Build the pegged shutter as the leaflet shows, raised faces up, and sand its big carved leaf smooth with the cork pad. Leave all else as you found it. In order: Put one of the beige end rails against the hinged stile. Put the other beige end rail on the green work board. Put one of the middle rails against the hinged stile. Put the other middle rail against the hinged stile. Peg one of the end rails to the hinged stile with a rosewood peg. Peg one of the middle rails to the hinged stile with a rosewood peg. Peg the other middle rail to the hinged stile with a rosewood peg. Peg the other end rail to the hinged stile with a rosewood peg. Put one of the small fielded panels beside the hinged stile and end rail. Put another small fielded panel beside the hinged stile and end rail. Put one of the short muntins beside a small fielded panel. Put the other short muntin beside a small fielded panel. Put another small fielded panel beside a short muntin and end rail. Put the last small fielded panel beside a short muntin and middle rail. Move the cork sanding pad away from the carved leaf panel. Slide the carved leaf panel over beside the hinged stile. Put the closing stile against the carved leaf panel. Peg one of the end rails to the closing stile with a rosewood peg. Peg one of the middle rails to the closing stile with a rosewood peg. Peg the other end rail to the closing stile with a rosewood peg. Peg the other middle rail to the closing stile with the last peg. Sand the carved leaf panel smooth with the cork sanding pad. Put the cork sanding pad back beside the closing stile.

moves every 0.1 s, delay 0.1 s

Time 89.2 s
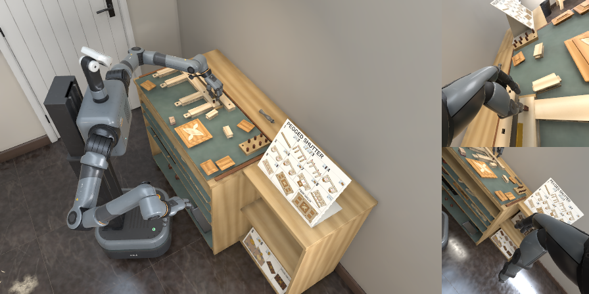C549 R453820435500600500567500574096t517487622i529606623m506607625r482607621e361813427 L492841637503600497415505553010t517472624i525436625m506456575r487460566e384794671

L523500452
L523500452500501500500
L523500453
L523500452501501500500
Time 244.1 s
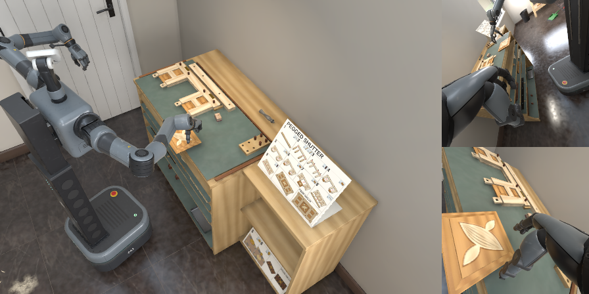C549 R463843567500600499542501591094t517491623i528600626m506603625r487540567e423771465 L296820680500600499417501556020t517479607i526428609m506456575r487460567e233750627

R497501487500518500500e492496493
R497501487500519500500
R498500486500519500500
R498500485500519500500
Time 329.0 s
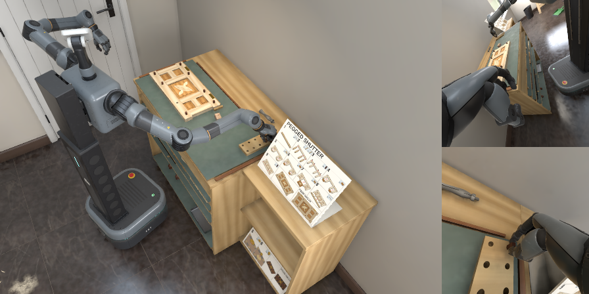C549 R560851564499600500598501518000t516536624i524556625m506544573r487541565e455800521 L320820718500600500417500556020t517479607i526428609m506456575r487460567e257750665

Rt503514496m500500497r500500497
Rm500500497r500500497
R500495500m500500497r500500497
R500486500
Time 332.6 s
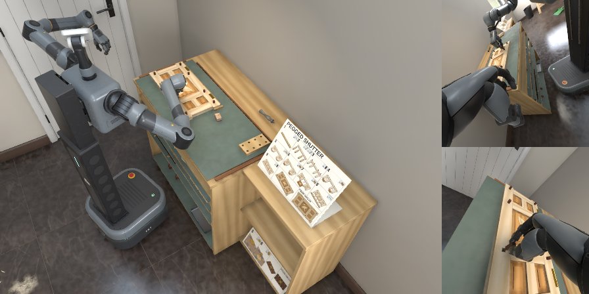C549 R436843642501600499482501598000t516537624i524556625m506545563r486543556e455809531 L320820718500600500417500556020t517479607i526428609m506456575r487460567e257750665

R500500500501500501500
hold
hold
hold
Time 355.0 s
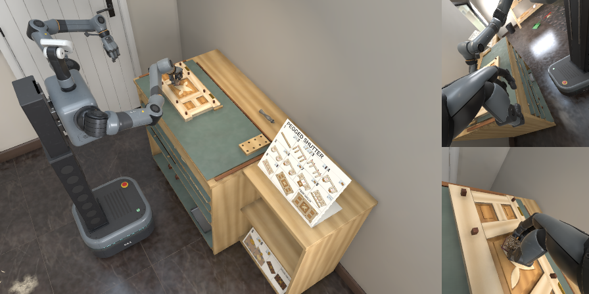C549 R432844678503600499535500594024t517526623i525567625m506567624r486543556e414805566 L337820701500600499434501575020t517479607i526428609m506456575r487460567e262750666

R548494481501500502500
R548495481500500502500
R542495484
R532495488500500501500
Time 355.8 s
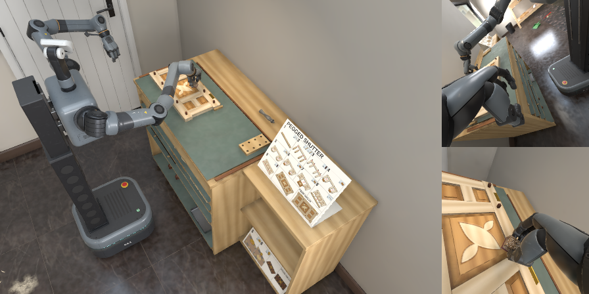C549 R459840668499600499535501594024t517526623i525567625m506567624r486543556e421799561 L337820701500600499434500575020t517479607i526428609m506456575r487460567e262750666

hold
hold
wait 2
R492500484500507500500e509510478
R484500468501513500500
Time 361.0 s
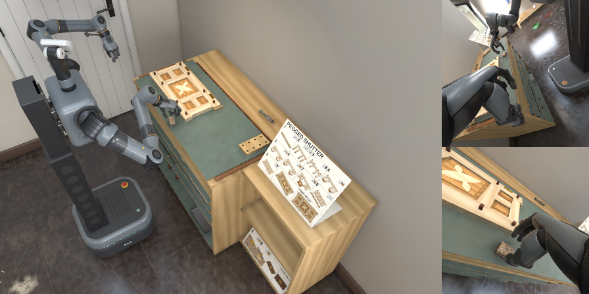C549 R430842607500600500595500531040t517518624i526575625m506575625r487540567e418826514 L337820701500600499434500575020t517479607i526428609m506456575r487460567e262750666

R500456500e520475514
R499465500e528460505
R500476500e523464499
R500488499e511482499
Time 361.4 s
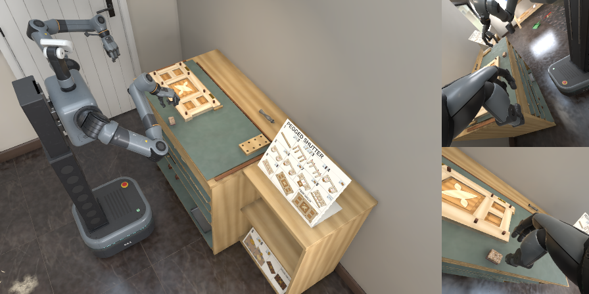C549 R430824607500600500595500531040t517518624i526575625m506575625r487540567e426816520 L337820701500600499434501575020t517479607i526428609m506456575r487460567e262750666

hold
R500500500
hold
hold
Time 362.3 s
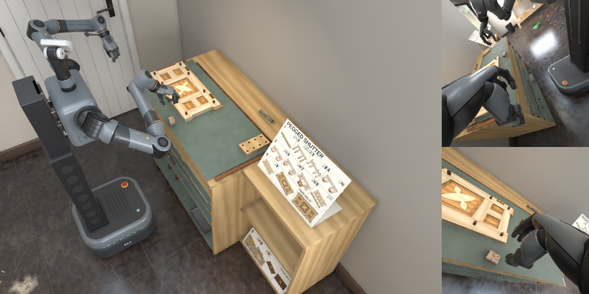C549 R430821607500600500595500531040t517518624i526575625m506575625r487540567e428811520 L337820701500600499434500575020t517479607i526428609m506456575r487460567e262750666

done
